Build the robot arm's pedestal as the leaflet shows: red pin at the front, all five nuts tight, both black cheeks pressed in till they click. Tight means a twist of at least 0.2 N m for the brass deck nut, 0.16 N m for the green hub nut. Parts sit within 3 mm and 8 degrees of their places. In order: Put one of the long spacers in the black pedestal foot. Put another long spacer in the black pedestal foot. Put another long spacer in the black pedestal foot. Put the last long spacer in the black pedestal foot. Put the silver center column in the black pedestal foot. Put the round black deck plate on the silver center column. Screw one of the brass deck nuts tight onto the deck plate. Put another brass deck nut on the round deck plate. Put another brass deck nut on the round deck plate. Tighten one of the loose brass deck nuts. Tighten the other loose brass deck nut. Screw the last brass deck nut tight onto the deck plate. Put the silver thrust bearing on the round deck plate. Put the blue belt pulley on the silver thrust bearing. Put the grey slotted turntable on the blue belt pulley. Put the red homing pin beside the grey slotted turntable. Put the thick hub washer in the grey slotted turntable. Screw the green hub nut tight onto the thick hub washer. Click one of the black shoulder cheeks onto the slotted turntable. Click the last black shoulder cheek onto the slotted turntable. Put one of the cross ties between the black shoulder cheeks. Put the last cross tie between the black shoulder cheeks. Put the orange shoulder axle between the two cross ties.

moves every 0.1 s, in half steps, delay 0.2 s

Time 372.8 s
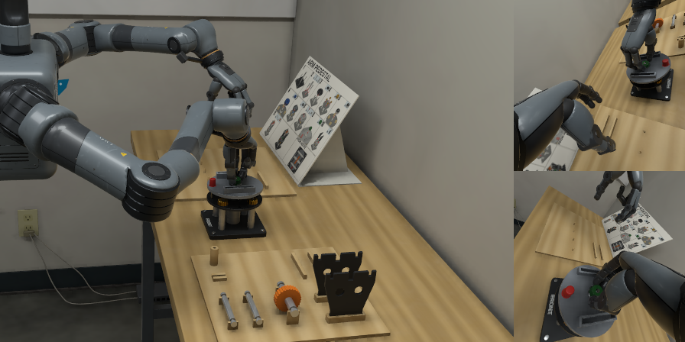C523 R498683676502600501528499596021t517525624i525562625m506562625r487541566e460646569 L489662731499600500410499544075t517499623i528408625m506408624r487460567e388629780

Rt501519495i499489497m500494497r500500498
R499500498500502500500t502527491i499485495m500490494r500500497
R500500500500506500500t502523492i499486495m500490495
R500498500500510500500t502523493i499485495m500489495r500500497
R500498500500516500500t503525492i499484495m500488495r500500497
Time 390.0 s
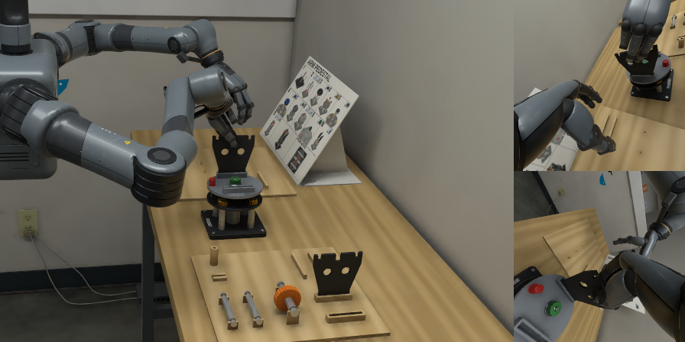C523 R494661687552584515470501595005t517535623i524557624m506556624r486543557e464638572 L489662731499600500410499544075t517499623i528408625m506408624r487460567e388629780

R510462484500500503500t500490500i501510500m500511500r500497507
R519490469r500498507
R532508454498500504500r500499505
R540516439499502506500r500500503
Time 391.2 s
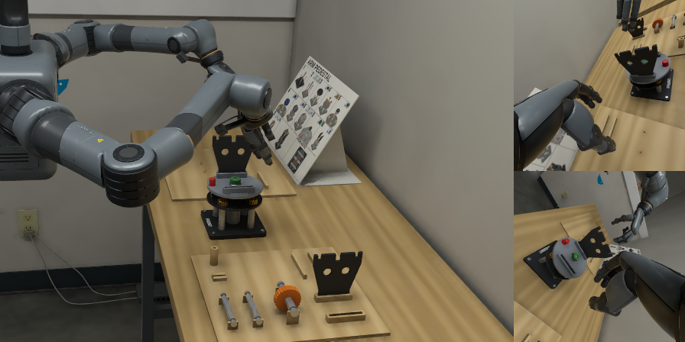C523 R517661650542590512472500596028t516524623i526569624m506569625r487540567e452632553 L489662731499600500410499544075t517499623i528408625m506408624r487460567e388629780

R559524411496504508500
R561524410498502507500e500498500
R561524410498502507500
R561524410496502508500
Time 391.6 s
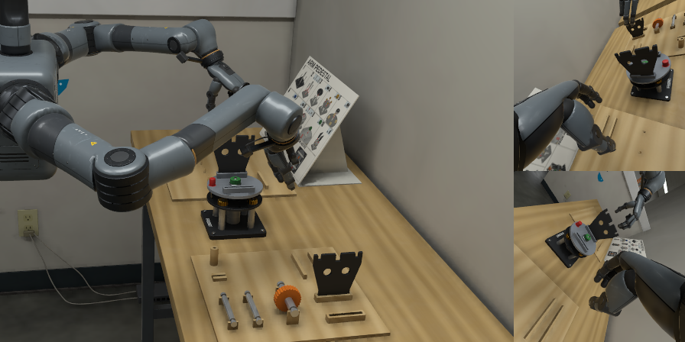C523 R529666630537592510474500597028t516524623i526569624m506569625r487540567e451633552 L489662731499600500410499544075t517499623i528408625m506408624r487460567e388629780

R559524411496502508500
R559522414495502507500
R554522420497502505500
R547518431497502505500
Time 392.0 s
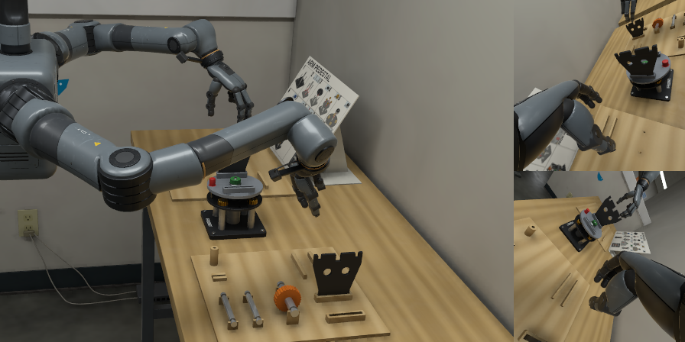C523 R542671610531595508475500597028t516524623i526569624m506569625r487540567e454634556 L489662731499600500410499544075t517499623i528408625m506408624r487460567e388629780

R536518445497502505500
R525518461
R514518479
R505516491497502500500
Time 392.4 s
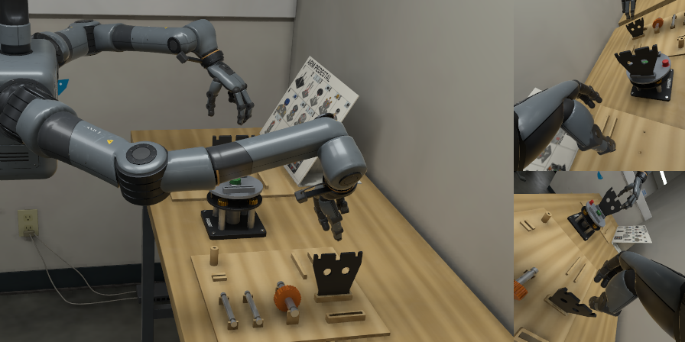C523 R550675596527596507476500597028t516524623i526569624m506569625r487540567e460634564 L489662731499600500410499544075t517499623i528408625m506408624r487460567e388629780

R502512496
hold
hold
hold
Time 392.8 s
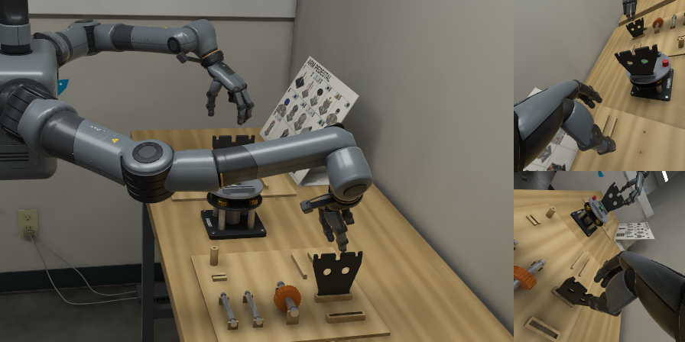C523 R551678593527596506476501597028t516524623i526569624m506569625r487540567e461634565 L489662731499600500410499544075t517499623i528408625m506408624r487460567e388629780

hold
R500510500t501505500i500496500m500495500
R500524500
R500542500i500496500m500495500
R502552499t500503500i500496500m500495500
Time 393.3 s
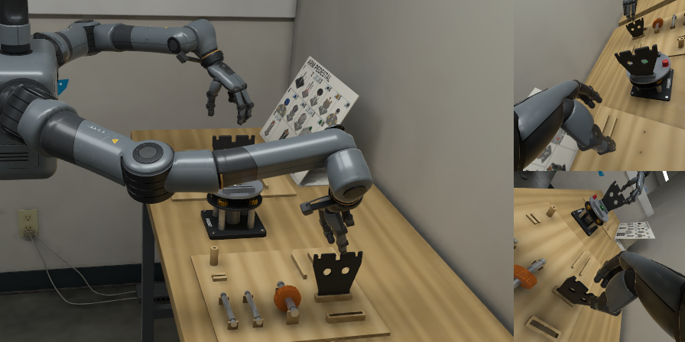C523 R552681594527596505476501597022t517528623i525566625m506566625r487540567e461635565 L489662731499600500410499544075t517499623i528408625m506408624r487460567e388629780

R502546499t500503500i500496500m500495500e502510506
R500532500t500503500i500496500m500495500
R499514498500502500500t500503500i500495500m500495500
Rt500504500i500495500m500495500
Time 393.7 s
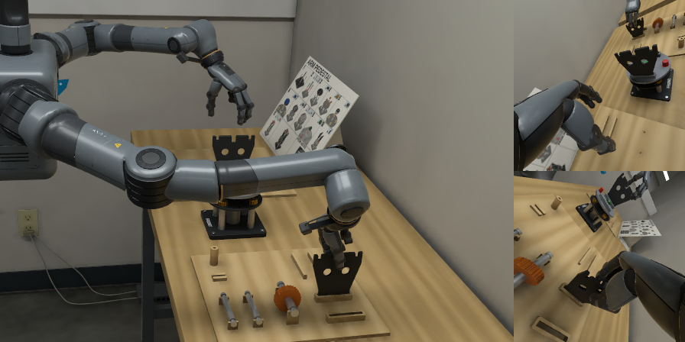C523 R552690593527596505476501597014t517531623i525562625m506560625r487540567e461638566 L489662731499600500410499544075t517499623i528408625m506408624r487460567e388629780

Ri500495500m500495500
R500500500t500504500i500495500m500494500
Rt500504500i500495500
Rt499500500m500499499
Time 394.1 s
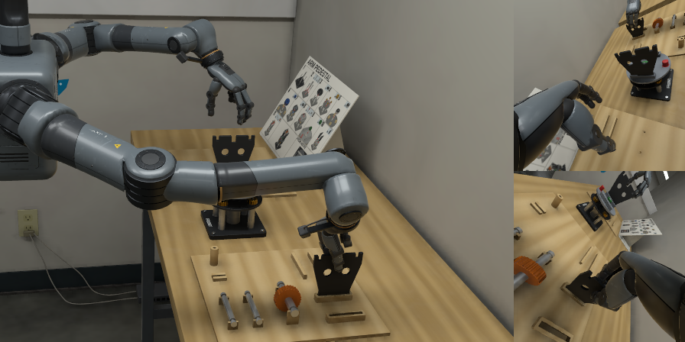C523 R552691593527596505477501597006t517534623i524557625m506555625r487540567e461638566 L489662731499600500410499544075t517499623i528408625m506408624r487460567e388629780

Rt501512496i500495498m500494496r500500499
Rt503525490i499490495m500488493r500500497
Rt505534483i499485492m500484490
Rt505532484m500484491r500500497
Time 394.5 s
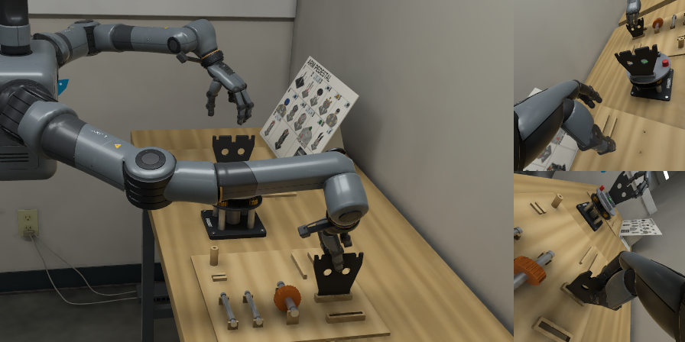C523 R552691593527596505477501597001t517536623i524554624m506553624r487540566e461638566 L489662731499600500410499544075t517499623i528408625m506408624r487460567e388629780

R500496500i499484493m500483491r500500497
R500482500r500500497
R500468500r500500497
R495460507
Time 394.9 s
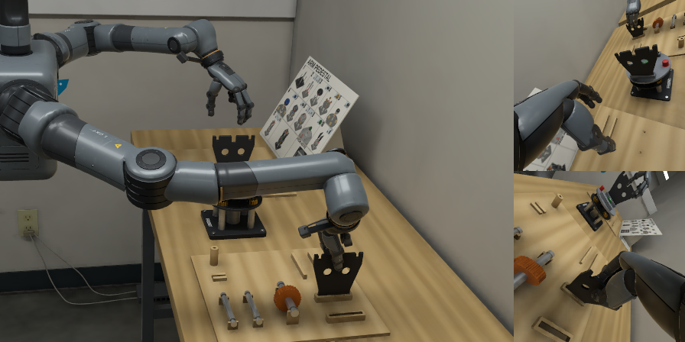C523 R552690594527596505477501597000t517537623i524554624m506553625r487540562e461638566 L489662731499600500410499544075t517499623i528408625m506408624r487460567e388629780

R489460514m500483490r500501497
R479466528500498500500
R469474541
R456476557i499483492r500501498
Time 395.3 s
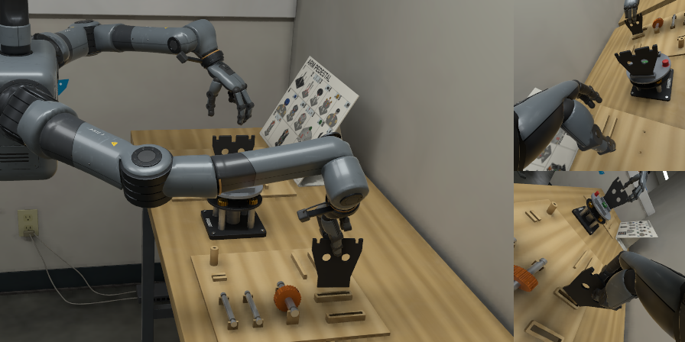C523 R550682597527596505477501597000t517538623i524554625m506553625r487541558e459636563 L489662731499600500410499544075t517499623i528408625m506408624r487460567e388629780

R446472570
R439468578500498500500e478488469
R438466582e484484477
R436466583501498502500e490486485
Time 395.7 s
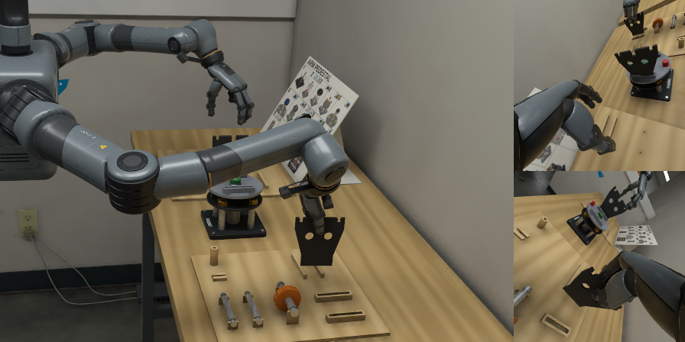C523 R541677609527596505476502597000t517538623i524554625m506553625r487542557e455636557 L489662731499600500410499544075t517499623i528408625m506408624r487460567e388629780

R436468583501496502500
R438466582
R438464582
R436464583501498502500
